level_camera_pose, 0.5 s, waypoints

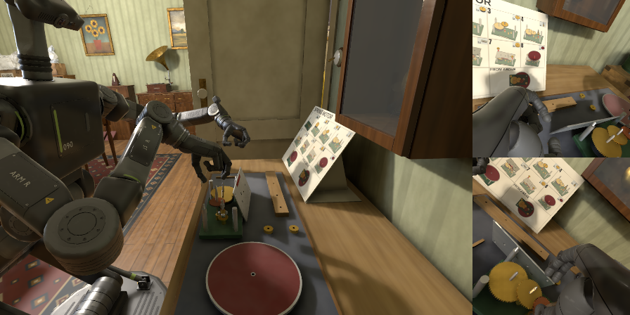R -74 280 607, 16 99 3, 98 -17 14, 40, tips 15 18 125, 23 74 125, 6 73 125, -10 40 66, -22 39 60. L -16 271 842, -16 57 -80, -98 -1 19, 13, tips 17 -27 106, 17 -66 108, 6 -43 75, -10 -40 66, -21 -39 60. Base. Camera 431, -1 35 94, 100 3 0
R481570402516599503598483514040t500500500i500500500m500500500r500500500l500500500 L496568461484557420402499519013t500500500i500500500m500500500r500500500l500500500 B500500500

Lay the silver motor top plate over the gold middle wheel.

R484577402517599499599483498024t500511499i500491500m500492499r500500499l501500499 Lm500500499
